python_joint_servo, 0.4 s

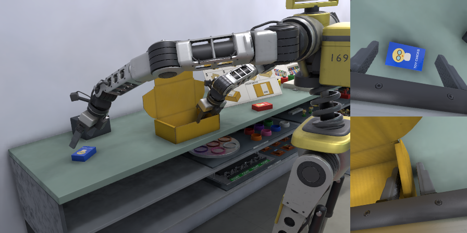R joints 61 15 -93 98 24 -92 104, 469 -35 21, 59 -17 -79, -30 -95 -1, 28. L joints 88 43 -118 54 80 -37 45, 655 436 70, 54 19 -82, 33 -94 0, 100. Torso joints 466. Base. Camera -286 1100 487, 59 -74 -31, -80 -60 -7
right.servo_j([1.064, 0.265, -1.626, 1.704, 0.414, -1.603, 1.816])
right.gripper.move(0.028)
left.servo_j([1.534, 0.755, -2.052, 0.949, 1.402, -0.641, 0.777])
left.gripper.move(0.100)
torso.move(0.466)
base.move(0.000, 0.000, 0.000)

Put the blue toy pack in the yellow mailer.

right.servo_j([1.079, 0.266, -1.621, 1.773, 0.397, -1.689, 1.826])
left.servo_j([1.426, 0.713, -2.028, 0.859, 1.402, -0.564, 0.759])
